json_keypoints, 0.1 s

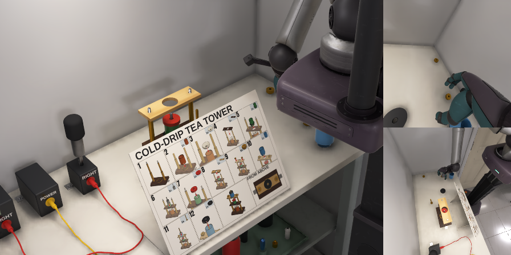R 400 -204 137, 0 0 -100, 46 -89 0, 67, tips 15 6 124, 24 88 125, 6 88 125, -10 40 66, -22 39 59. Base. Camera -546 1045 1170, 60 -55 -59, -70 -71 -5
{"arm": {"points": [400.0, -204.2, 257.3, 380.3, -164.9, 137.4, 420.5, -242.5, 137.2], "thumb": [15.1, 5.7, 124.2], "index": [24.2, 88.0, 125.4], "middle": [6.1, 88.0, 125.2], "ring": [-9.7, 40.0, 65.8], "little": [-21.5, 38.9, 59.4]}, "base": [0.0, 0.0, 0.000]}

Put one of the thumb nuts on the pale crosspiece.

{"arm": {"points": [379.4, -265.0, 217.7, 367.4, -222.8, 97.9, 392.0, -306.2, 97.6], "thumb": [15.5, 5.3, 124.0], "index": [24.3, 87.8, 125.4], "middle": [6.0, 87.8, 125.1], "ring": [-9.8, 39.8, 66.2], "little": [-21.3, 38.9, 59.5]}, "base": [0.0, -0.1, 0.000]}
